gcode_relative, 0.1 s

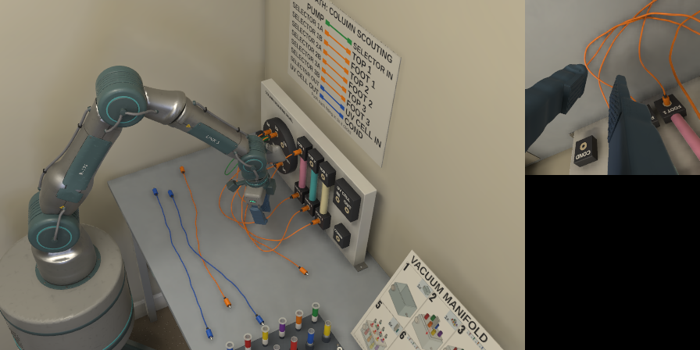R 555 -192 152, 20 4 -98, 77 61 18, 30. Base. Camera -201 -1169 1451, 44 58 -69, 79 -61 0

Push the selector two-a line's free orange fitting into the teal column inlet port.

G91 G1 X-0.6 Y-20.6 Z-13.1 A1.1 B-0.8 C-3.6 S29.7
